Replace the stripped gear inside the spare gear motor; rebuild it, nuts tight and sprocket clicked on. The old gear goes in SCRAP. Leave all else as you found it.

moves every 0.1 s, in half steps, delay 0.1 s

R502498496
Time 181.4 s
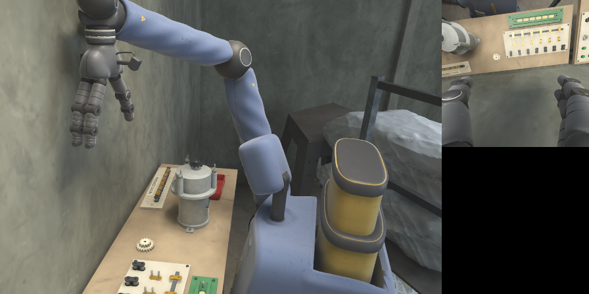C522 R436565438500600499472499404152t500408677i515590678m485590678e509539527

R501494497
R501482497e497484499
R501466497e500466500
R504452495e497456502
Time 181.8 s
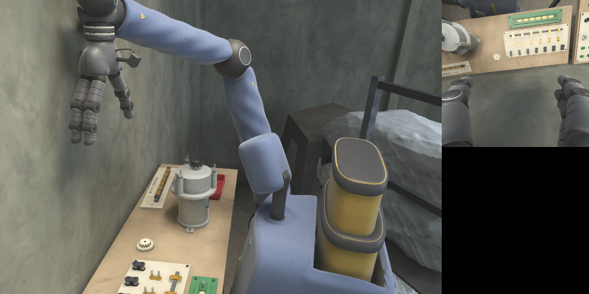C522 R436562439500600499472499404152t500408677i515590678m485590678e509538527

R503444498e491460501
R501450497e492460503
R501456497e496458501
R502456496e497456499
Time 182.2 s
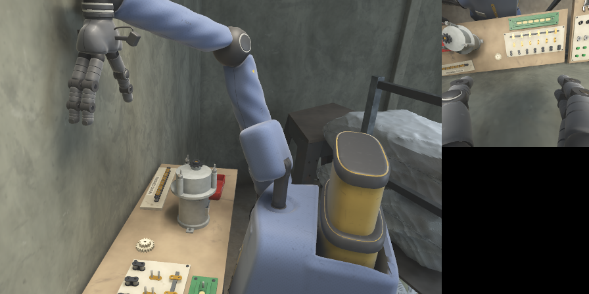C522 R436552438500600499472499404152t500408677i515590678m485590678e508529528

R502454496e498456501
R502456496e498456501
R502460496e500456500
R502472496e504458499
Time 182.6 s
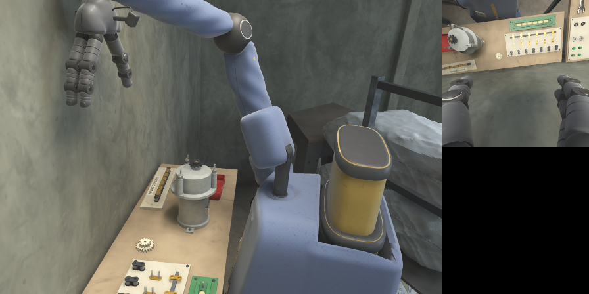C522 R436542438500600499472499404152t500408677i515590678m485590678e508520528

R503486498
hold
hold
hold
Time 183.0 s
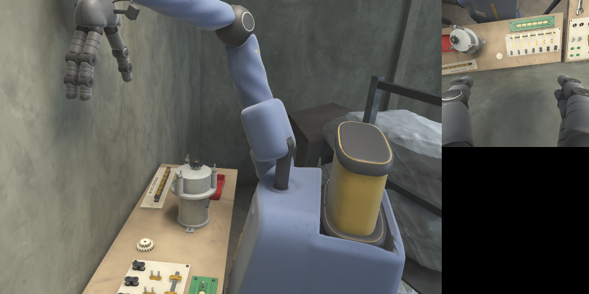C522 R436540439500600499472499404152t500408677i515590678m485590678e510514527

hold
B500500499
B496499492
R501498497 B490497480
B483496465
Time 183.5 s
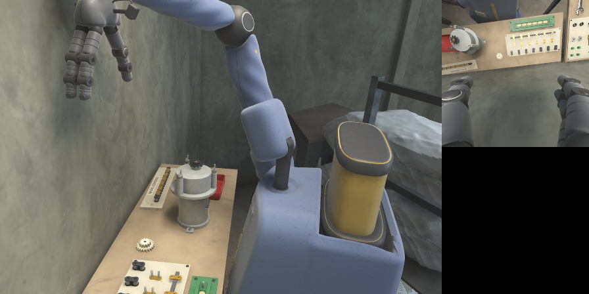C522 R436540439501600499472499404152t500408677i515590678m485590678e511514528

B477495452
B471494441
B467493432
B465493427
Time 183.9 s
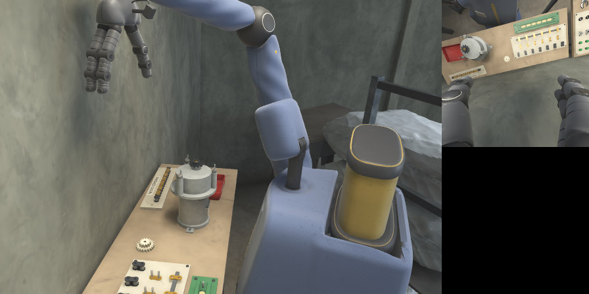C522 R445540455500600499459499409152t500408677i515590678m485590678e530514532

B464493425
B464493426
B466493431
B470493439
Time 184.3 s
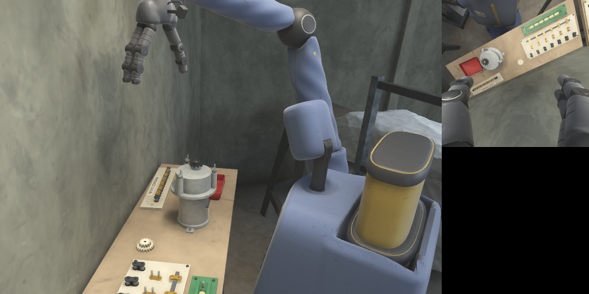C522 R462540477500600499440499420152t500408677i515590678m485590678e562514534

B475494449
B481496461
B488497475
hold
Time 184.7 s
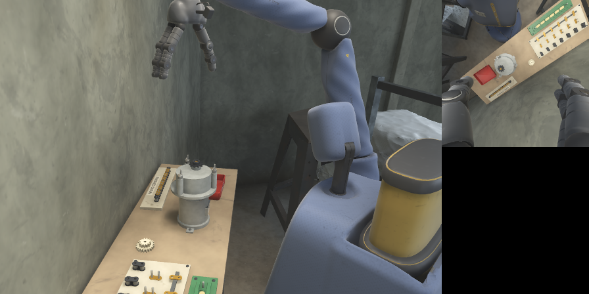C522 R478540490500600499429499430152t500408677i515590678m485590678e585514531

hold
hold
hold
hold
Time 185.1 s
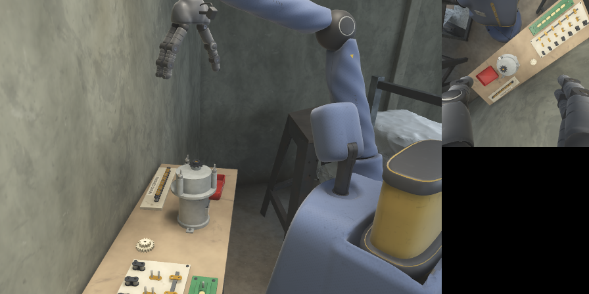C522 R479540491500600499427499431152t500408677i515590678m485590678e587514531

hold
hold
hold
hold
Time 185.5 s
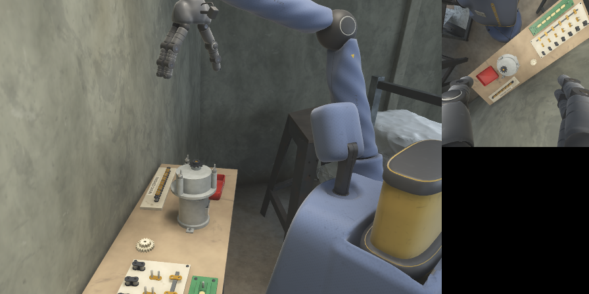C522 R480540491500600499427499431152t500408677i515590678m485590678e588514531

hold
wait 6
R501500497t500501500i500499500m500499500
R501512502t500509500i500491500m500491500e493504512
R502522506t500512500i500488500m500488500e490508521
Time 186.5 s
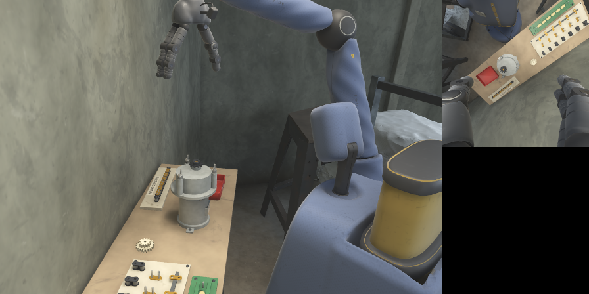C522 R480540491500600499427499431152t500409677i515589678m485589678e588514531

R501518504t500511499i500489499m500489499e492506517
Rt500508499i500490499m500490499
Rt500507500i500489500m500489500
Rt500506500i500488500m500488500
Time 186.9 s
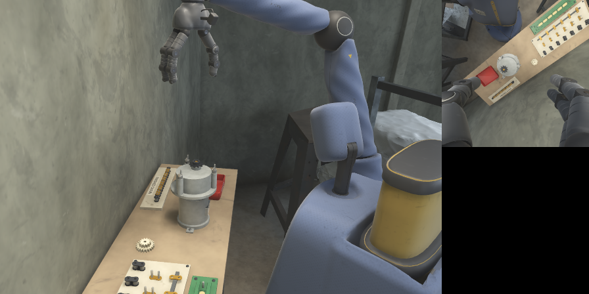C522 R480543493500600499427499431127t500423676i515573678m485573678e587515533

Rt500506500i500488500m500488500
Rt500507500i500488500m500488500
R499498496t500508500i500488500m500488500
R500496493t500508500i500488500m500488500
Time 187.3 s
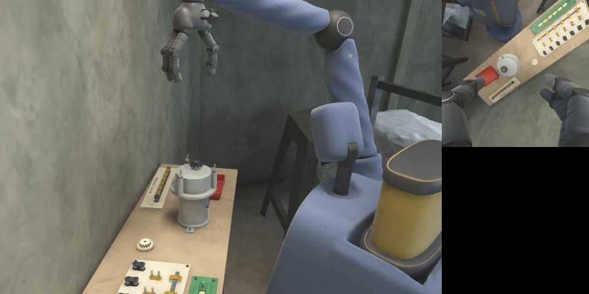C522 R480543492500600499427499431104t500432677i515559678m485559678e587515533

Rt500509500i500488498m500488498
R499498496t500509500i500488492m500488492
Rt500510500i500488487m500488487
Rt500510500i500489485m500489485
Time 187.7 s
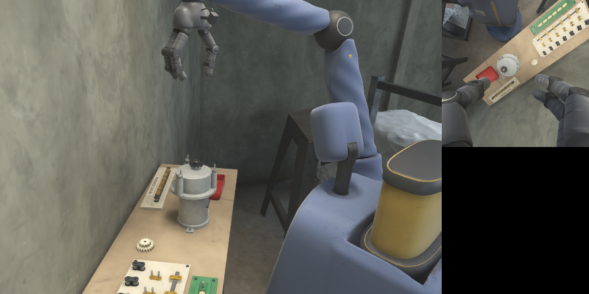C522 R480543492500600499427499431077t500442677i515542673m485542673e587515533

Rt500510497i500496493m500496493
Rt500512490i500498495m500498495
Rt500512485i500499498m500499498
R501500494500502500500t500511489
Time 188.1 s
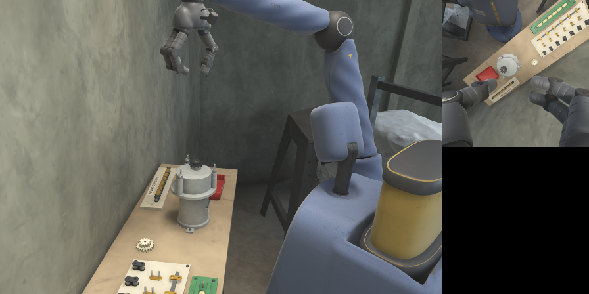C522 R480543492500600499427499431055t500457670i515535661m485535661e586515533

R500502493499506498500t500512499i500492497m500492497
R501502490498510497500t500498503i500500499m500500499
R501504487497514495500t500498496
R502506484494518494500t500497493i500504501m500504501
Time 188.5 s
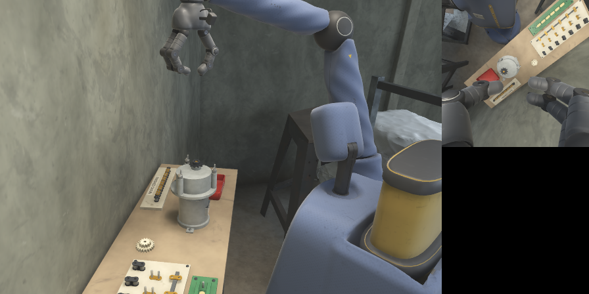C522 R480544491501600498424500435043t500465665i515531659m485531659e586515533

R502510482494524494500
R501512480493528493500t500500498e504500502
R500512476492532491500e502500503
R499514474491536490500e502502506
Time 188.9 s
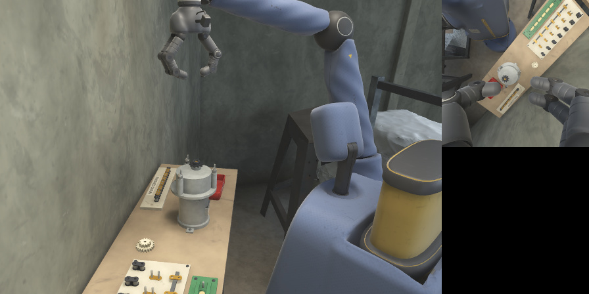C522 R480546488506600492413501450047t500464658i515534660m485534660e587515534

R497516473491542490500e503502508
R497518473492546488500e503502508
R494518473491548487500e503500508
R491520472491550487500e504500507
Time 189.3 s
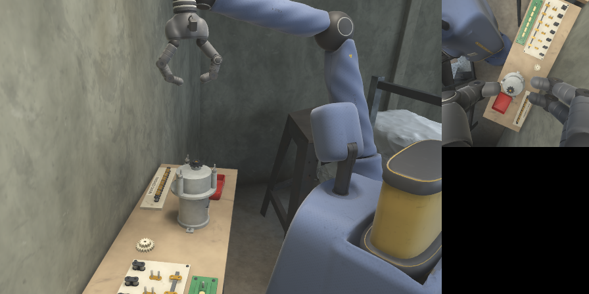C522 R480550482511598483402508480047t500464658i515534660m485534660e587515535

R490524475493554486500e506502508
R488528479494558484500e506502508
R485528481495560486500
R483530485497562485500
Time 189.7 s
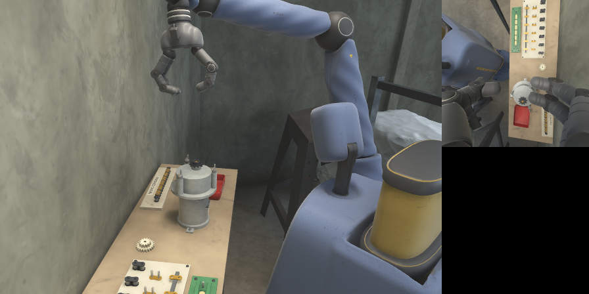C522 R477555478514595473404519519047t500464658i515534660m485534660e588516536

R483534490499564484500
R482536495499566484500
R483538500502568484500
R484540506504568485500
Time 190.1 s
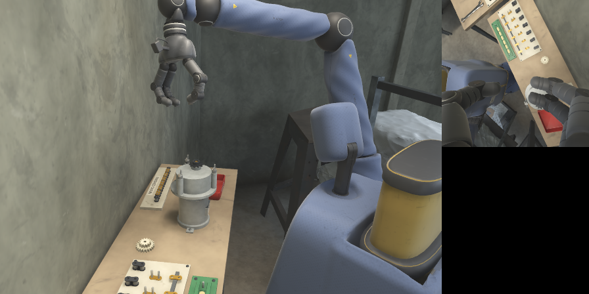C522 R473563476511593466427531561047t500464658i515534660m485534660e588516539

R485542510505566487500
R488544518507566486500e508500504
R491546526509566484500e503502508
R494550531512570485500e504500507
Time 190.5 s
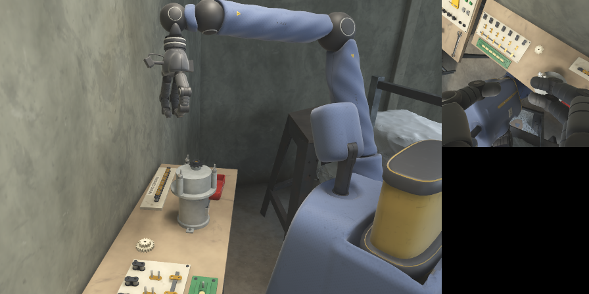C522 R470572480505593465467535588047t500464658i515534660m485534660e591516540

R499548534513566487500e508498504
R505542535514560488500e508498502
R507540539514558488500e507500500
R511540541515556490500e506500498
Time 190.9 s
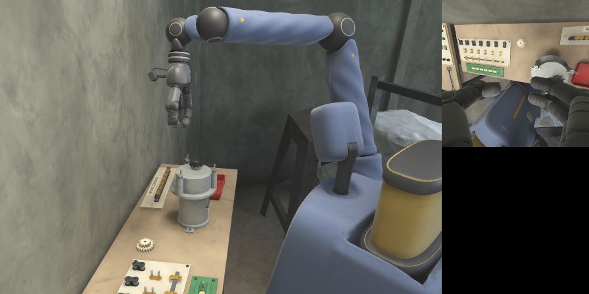C522 R470583488500596471516529594047t500464658i515534660m485534660e591516543

R512538543516554492500e503498498
R516534542516552492500e503498498
R520530540516548492500e502498496
R522528540516544492500e501498494
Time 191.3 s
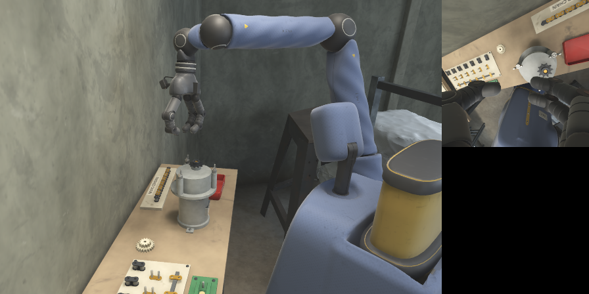C522 R473591498497598481554517582047t500464658i515534660m485534660e593517544

R523524538514538493500e501498494
R522520533514534493500e501498494
R522516529514530495500e499498496
R520512525512528497500e499498496
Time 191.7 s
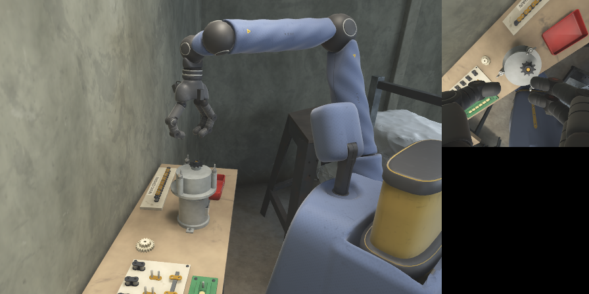C522 R478596507498600491576507565047t500464658i515534660m485534660e594517545

R517510522511522495500e499498496
R515508519509518496500e498498494
R511506512508514497500e499500496
R507502507506508498500e499500496
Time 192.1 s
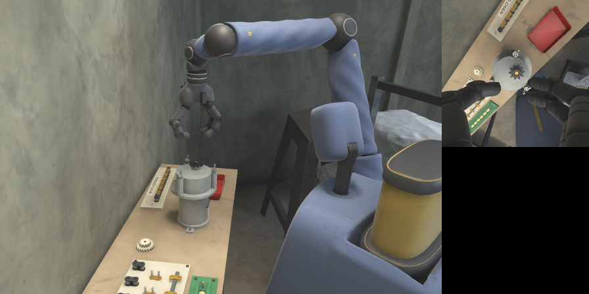C522 R482599512499600498585501552047t500464658i515534660m485534660e594517545

R504498502503504498500
R501498497502502499500
hold
hold
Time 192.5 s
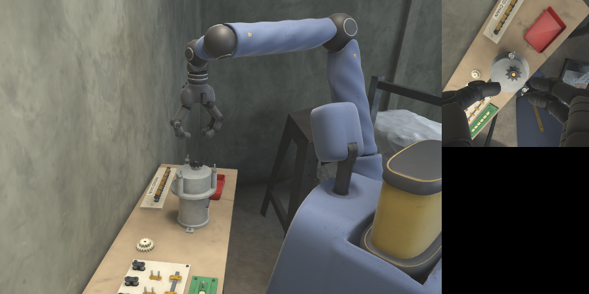C522 R483599514500600500587500550047t500464658i515534660m485534660e594517544

R499514496
R498530494500502500500
R498540494500504500500
R497540492500504500500
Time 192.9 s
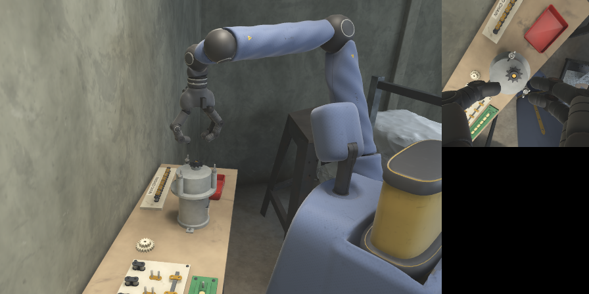C522 R482603513500600500587500549047t500464658i515534660m485534660e592518547

R497534492
R498528494500502500500
R499514496
hold
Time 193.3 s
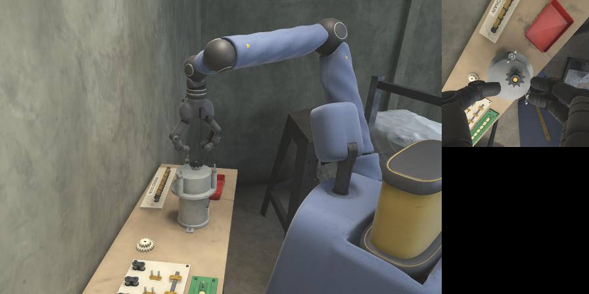C522 R482611512500600500588500547047t500464658i515534660m485534660e589521553

hold
R499520496
R501542497
R499550498
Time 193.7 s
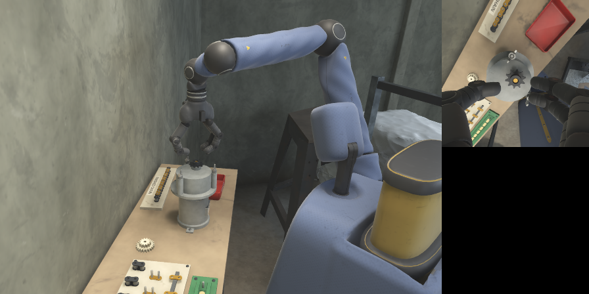C522 R482614512500600500588500547047t500464658i515534660m485534660e588522554

R501540497
R501528497
R501518497
R501508497
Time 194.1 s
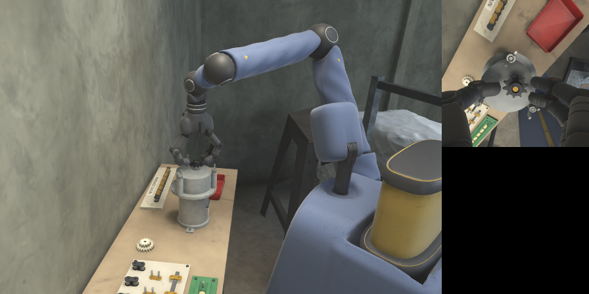C522 R482622512500600500588500547047t500464658i515534660m485534660e585526560

hold
hold
Rt500504500i500495500m500495500
hold
Ri500495500m500495500
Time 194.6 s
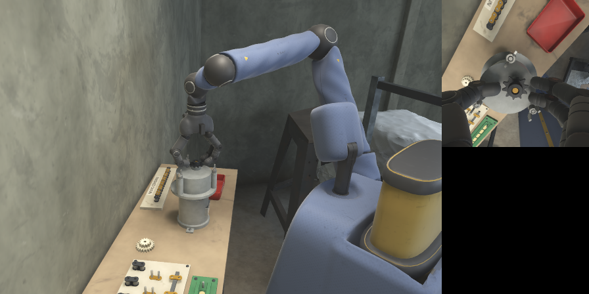C522 R482623512500600500588500547046t500465658i515533660m485533660e585526561

Rt500506500i500495500m500495500
Ri500495500m500495500
Rt500499500i500495500m500495500
Rt500502499i500497499m500497499
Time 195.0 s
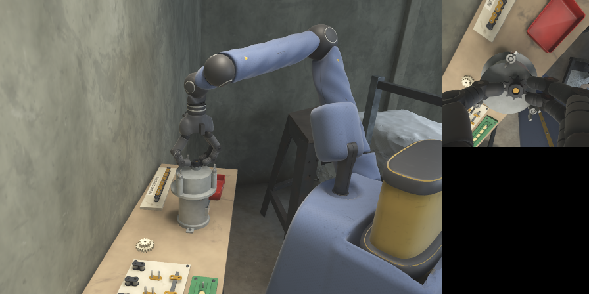C522 R482622512500600500588500547035t500470659i515527660m485528660e585526561

R501500497i500498499
Rt500505498i500498499m500498499
hold
Rt500504499
Rm500497499
